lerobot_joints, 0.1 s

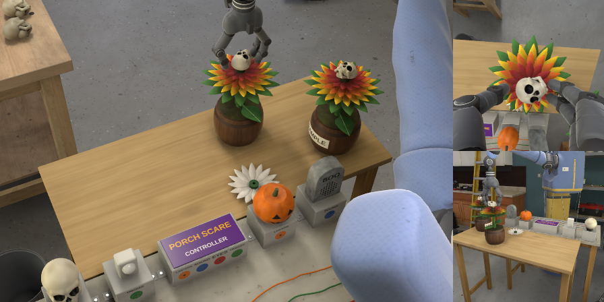R joints 127 61 -148 73 -72 23 -140, 742 -799 300, 0 0 -100, -54 -84 0, 72, tips 0 -48 177, 15 47 178, -15 47 178. Torso joints 827. Base. Camera 99 415 1499, 32 -57 -76, -86 -51 2
{"j1.pos": 127.5, "j2.pos": 60.9, "j3.pos": -147.8, "j4.pos": 72.8, "j5.pos": -71.6, "j6.pos": 22.9, "j7.pos": -140.3, "grip.pos": 48, "thumb_x.pos": 0.0, "thumb_y.pos": -48.0, "thumb_z.pos": 176.6, "index_x.pos": 15.2, "index_y.pos": 46.9, "index_z.pos": 178.2, "middle_x.pos": -15.2, "middle_y.pos": 46.8, "middle_z.pos": 178.2, "t1.pos": 827.3, "forward.pos": 0.0, "left.pos": 0.0, "turn_left.pos": 0.0}

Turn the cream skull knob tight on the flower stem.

{"j1.pos": 127.4, "j2.pos": 60.9, "j3.pos": -147.8, "j4.pos": 72.7, "j5.pos": -71.6, "j6.pos": 22.9, "j7.pos": -140.3, "grip.pos": 47, "thumb_x.pos": 0.0, "thumb_y.pos": -46.2, "thumb_z.pos": 176.6, "index_x.pos": 15.2, "index_y.pos": 44.7, "index_z.pos": 178.2, "middle_x.pos": -15.2, "middle_y.pos": 44.6, "middle_z.pos": 178.1, "t1.pos": 827.3, "forward.pos": 0.0, "left.pos": 0.0, "turn_left.pos": 0.0}
